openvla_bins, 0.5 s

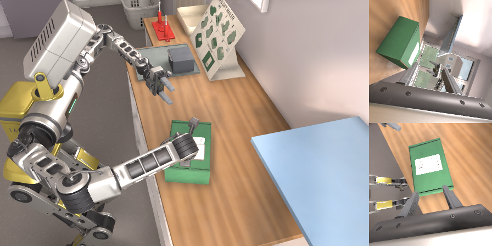R 7 102 1093, 3 18 98, 100 6 -5, 60. L -57 -110 1321, 58 64 -51, 14 -69 -71, 60. Base. Camera 1817, 2 -71 -70

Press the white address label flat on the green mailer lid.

done
